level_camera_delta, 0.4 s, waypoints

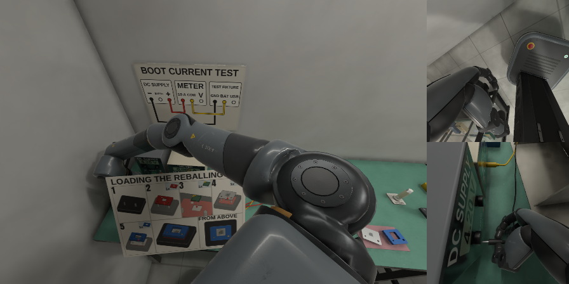R -324 648 403, -28 78 56, 76 53 -37, 0, tips 16 35 108, 25 56 109, 6 45 64, -14 43 56. L -200 723 -197, 92 39 -4, 38 -85 36, 29, tips 17 -15 108, 27 -77 109, 6 -44 75, -13 -40 67. Base. Head -43 45. Camera 1447, 0 70 71, 100 0 0

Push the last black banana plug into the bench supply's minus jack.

R501492503500506501500t502507497i500493496m500500500r500500501 L500500500500500500501t500500500i500500500m500500500r500500500 B500500500 E501500
